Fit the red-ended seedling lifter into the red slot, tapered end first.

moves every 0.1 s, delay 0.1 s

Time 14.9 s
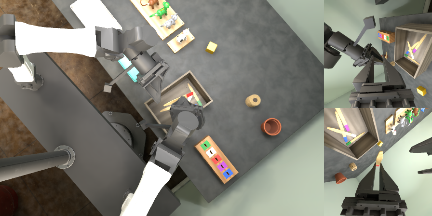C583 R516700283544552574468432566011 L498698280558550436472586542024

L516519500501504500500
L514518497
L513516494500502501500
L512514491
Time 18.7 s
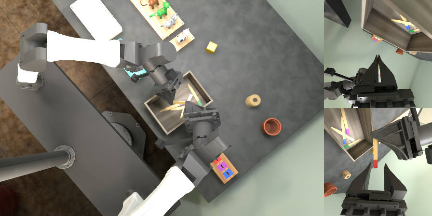C583 R520695275511556582459427555036 L510717281555553435550541576002

R495495482495487501500 L512507507520518476500
R494497486496490501500 L510505506517515481500
R496498492497494501500 L506503503510509489500
L503501501
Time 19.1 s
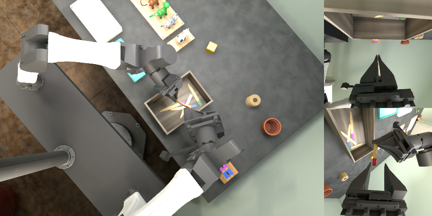C583 R519693270500560580453430553036 L513719283556553436571509570002

R499499499500499500500
hold
hold
R502506504500499499494
R504511509500500498500
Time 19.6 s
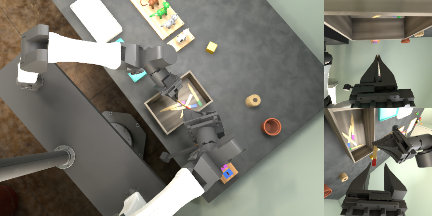C583 R519693269498561579452430553034 L514719283556553436573504568002

R506515511500500497500
R505515512500500497500
R504514512
R503512512
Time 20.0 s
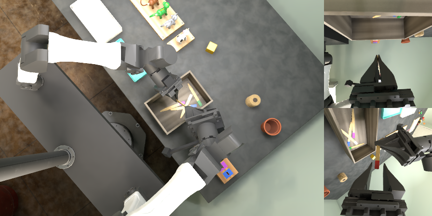C583 R520698273500561579449432552030 L514719283556553436573504568002

R502507508
hold
hold
R501501501500501500494
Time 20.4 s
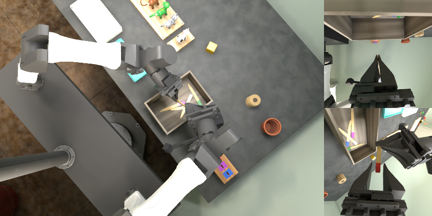C583 R521700275500561580449432552030 L514719283556553436573504568002

hold
R501501501500501500494
hold
R501501500500500500494
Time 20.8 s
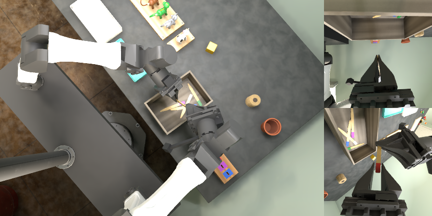C583 R521700276500561580449432552019 L514719283556553436573504568002

hold
R500501501500500500496
hold
R501500500500500500497
hold
R500500500500500499497
R500501501500500499497
R501501500500500500497
R501501500500500500497
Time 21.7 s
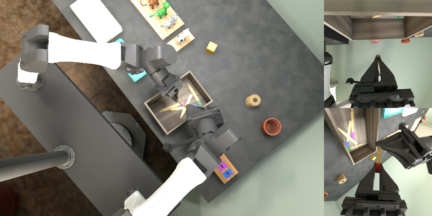C583 R521700276500560580449431552011 L514719283556553436573504568002

R500500500500500500497
R500500500500500499497 L501501500500500499530
R500501500500500499497
R501501500500500500497
R501500500500500500497
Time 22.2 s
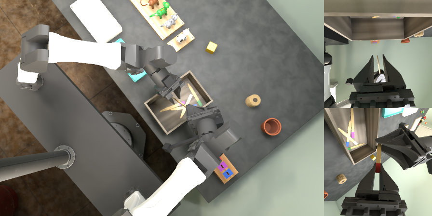C583 R521701276501560580449432552011 L514719283556553436573504568032

R500500501500500500497
R500500500500500500497
R500500500500500500497 L499498501
R500500500500500500497 L493492509
R503500498499501498497 L485484517
R517502485495502492497 L479478523
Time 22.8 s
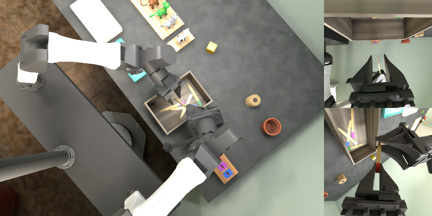C583 R521701276501560580449432552011 L514719284556553437573504568032

R532504470490504485497 L476476527
R540505460486504481497 L473475529
R541507456484504480497 L473475529
R539508453483504481497 L480482519
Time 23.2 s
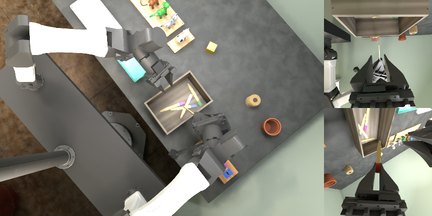C583 R531702267514567573442446561011 L505710294557553437573503568032

R537509450482504482497
R534510448481503484504 L496498502
R530512447480502485500
R526513446479501487500
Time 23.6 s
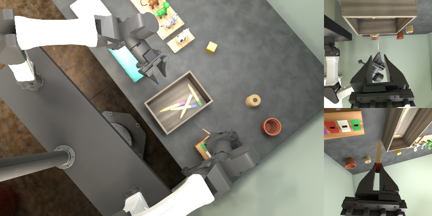C583 R545705249534576556435476572011 L500706299557553437573504568032

R522514448480501489500
R515509463486501493500
hold
R502501495
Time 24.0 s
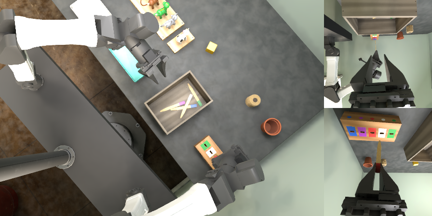C583 R554710232546581537435503576011 L500706299557553437573504568032

hold
R501501498
R504504495498499498500
R506508493497498497500
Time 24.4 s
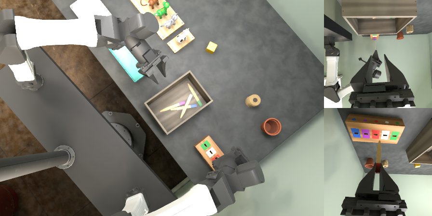C583 R554711230547581535435504576011 L500706299557553437573504568032

R505512493498498497500
R503514496499498498500
R502510498499499499500
hold
